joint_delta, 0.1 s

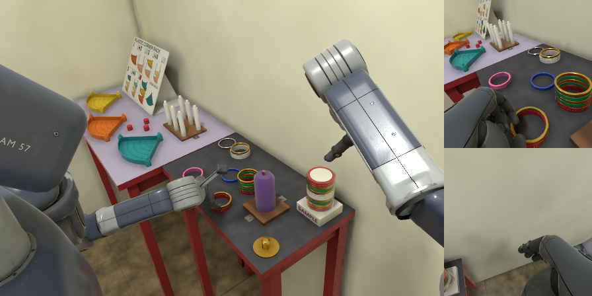R joints 16 105 -71 75 70 -105 111, 573 -53 319, 11 36 -93, 63 -75 -21, 96, tips 15 -12 123, 21 106 124, 4 106 125, -13 107 122, -28 104 102. L joints 74 43 -94 112 -2 -90 108, 490 330 42, 43 -7 -90, -32 -95 -7, 7, tips 17 -31 107, 18 -63 108, 6 -44 74, -10 -41 65, -22 -40 58. Torso joints 582. Base. Camera 80 -298 718, 49 67 -55, 75 -65 -12

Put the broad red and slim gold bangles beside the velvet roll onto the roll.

R499501500498500500499500 L609479433539452586537499t500500500i500500500m500500500r500500501l500500500 B500500500
